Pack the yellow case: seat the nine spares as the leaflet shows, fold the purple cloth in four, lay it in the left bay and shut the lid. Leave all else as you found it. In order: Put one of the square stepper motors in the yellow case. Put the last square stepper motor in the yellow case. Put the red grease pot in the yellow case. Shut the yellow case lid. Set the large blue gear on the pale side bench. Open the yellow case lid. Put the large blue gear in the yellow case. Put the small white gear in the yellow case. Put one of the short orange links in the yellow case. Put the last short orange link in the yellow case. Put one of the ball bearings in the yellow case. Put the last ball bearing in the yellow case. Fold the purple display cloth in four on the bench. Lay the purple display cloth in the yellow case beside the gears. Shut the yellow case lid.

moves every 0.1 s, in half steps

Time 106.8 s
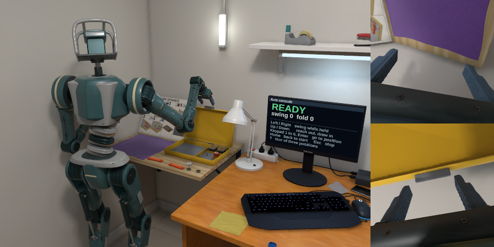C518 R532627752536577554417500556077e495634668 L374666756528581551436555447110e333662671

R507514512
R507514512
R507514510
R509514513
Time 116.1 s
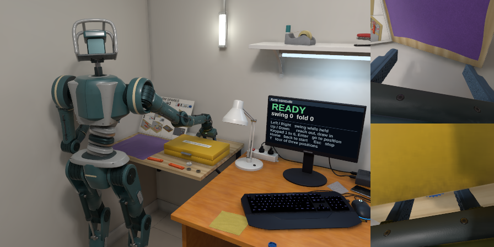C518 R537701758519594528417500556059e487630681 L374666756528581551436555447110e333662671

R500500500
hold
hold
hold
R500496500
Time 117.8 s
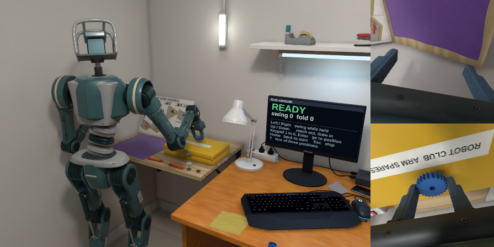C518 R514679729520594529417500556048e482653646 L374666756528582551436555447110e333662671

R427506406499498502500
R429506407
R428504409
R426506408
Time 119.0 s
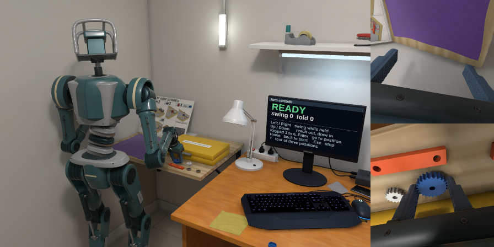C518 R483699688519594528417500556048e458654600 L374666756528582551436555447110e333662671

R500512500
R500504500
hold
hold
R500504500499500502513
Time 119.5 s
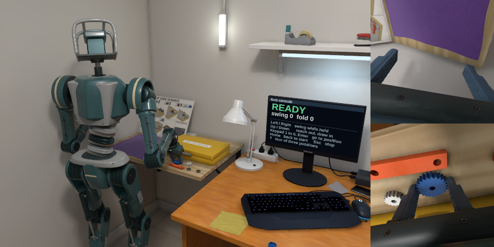C518 R483700688519594529417500556048e457654600 L374666756528581551436555447110e333662671

hold
hold
hold
R504488499
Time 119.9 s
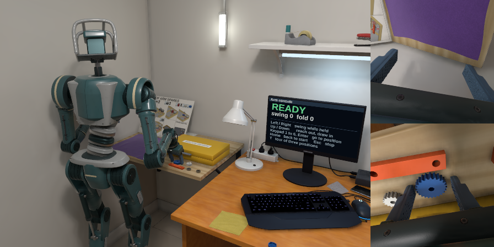C518 R483700688519594528417500556061e457654600 L374666756528581551436555447110e333662671

R504464499
R502440501503500497500
R506424502510500493500
R516432502520500487500
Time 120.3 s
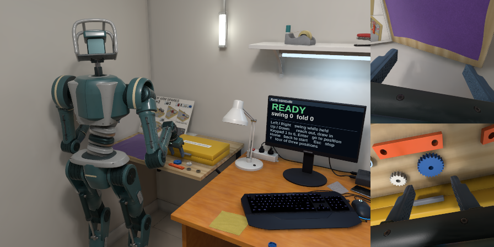C518 R485686689523591534417500556061e459653599 L374666756528581551436555447110e333662671

R526454505536500477500
R529474508541500474500
R523486507533500478500
R513494504523500486500
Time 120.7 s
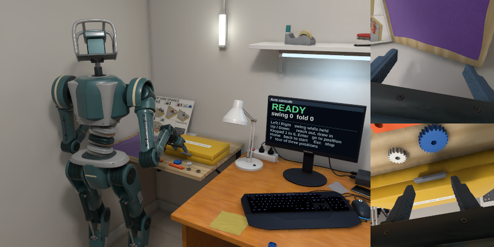C518 R490681690537575555417500556061e453648588 L374665756528581551436555447110e333662671

hold
R502500499
hold
hold
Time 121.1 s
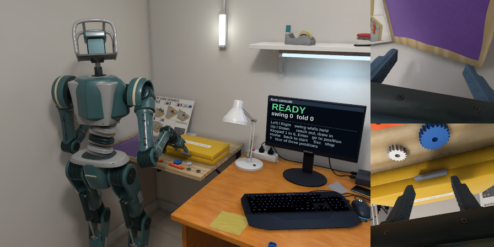C518 R491681690538573557417500556061e452646586 L374666756528581551436555447110e333662671

R507510506500500500524
R516520511
R520522512
R520522512
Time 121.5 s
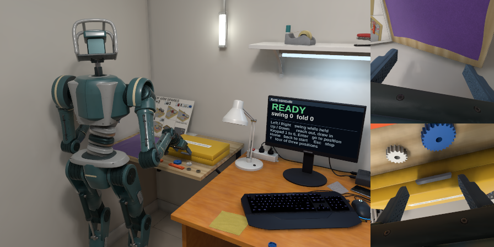C518 R494685692538573557417500556085e453648588 L374666756528582551436555447110e333662671

R517522513
R516522515
R514522516
R510520515
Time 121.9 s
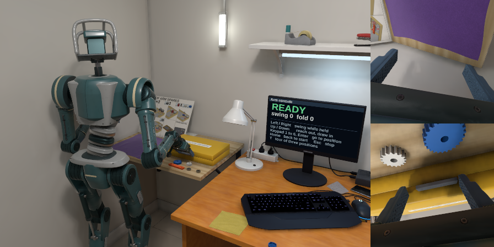C518 R497690695538573557417499556085e456650592 L374666756528582551436555447110e333662671

R506512508
hold
hold
hold
R500500500501502498480
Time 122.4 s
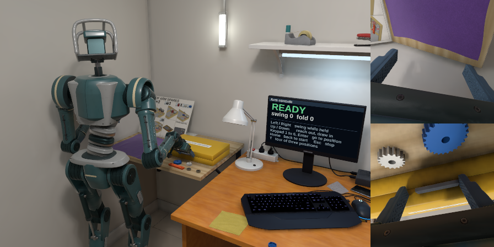C518 R498691696538573557417499556085e456650593 L374666756528581551436555447110e333662671

hold
R502500499500500500500
R507500496
hold
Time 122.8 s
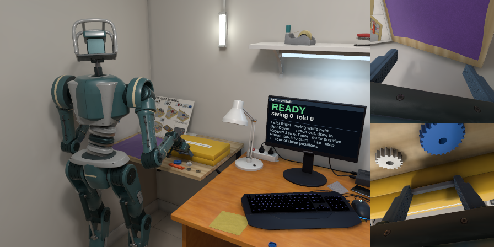C518 R497691696538573557417499556070e456650593 L374666756528581551436555447110e333662671

hold
R506486500501502498500
R508458502505502495500
R512426510511500491500
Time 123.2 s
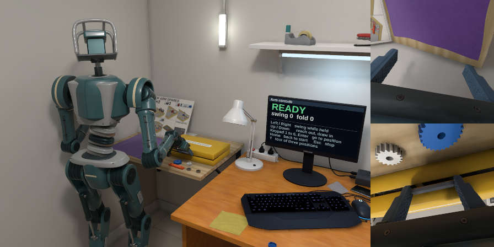C518 R497687697538572558417499556070e456650593 L374666756528582551436555447110e333662671

R516408517514500487500
R520402526513500489500
R524404534513500491500
R528408541510500493500
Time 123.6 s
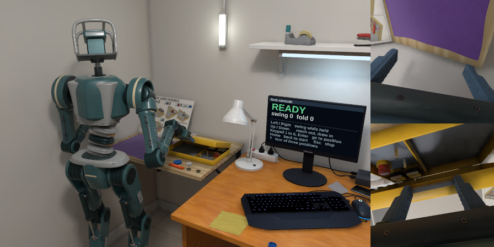C518 R500668701543564563417500556070e460652596 L374665756528581551436555447110e333662671

R532412549
R537420554
R539428559501498498500
R542436564501500498505
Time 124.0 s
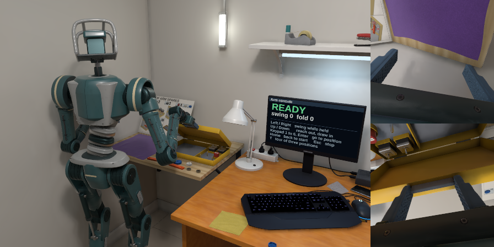C518 R507650712544562565417500556070e474655613 L374665756528581551436555447110e333662671

R545442569500500500500
R548450574498500501500
R549460576495500505500
R549468576490500506500
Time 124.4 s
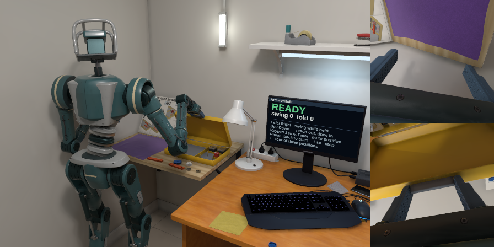C518 R517638728543564564417500556070e487651636 L374665756528581551436555447110e333662671

R550476579490500507500
R550482579490500507500
R548490574490500507500
R541496562492502506500
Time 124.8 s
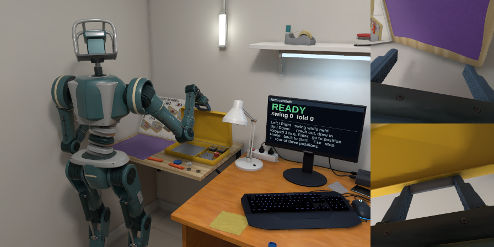C518 R528634744538572558417500555070e494641656 L374665756528581551436555447110e333662671

R529500546495502503500
R521502535496500501500
R520504531496502501500
R518504530496502501500
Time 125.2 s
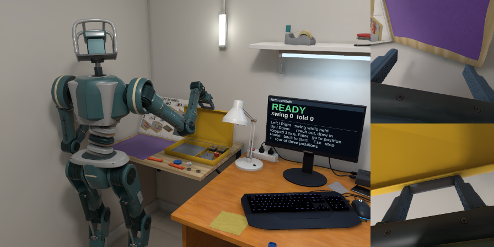C518 R533634753536575555417499556070e496636664 L374665756528581551436555447110e333662671

R519504528
R513504520498502499500
R506502510
hold
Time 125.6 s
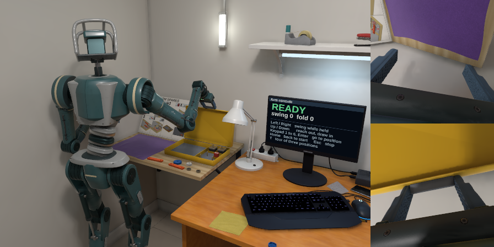C518 R536635757536577553417500556070e496633668 L374665756528581551436555447110e333662671

hold
hold
R501500502500498500515
hold
hold
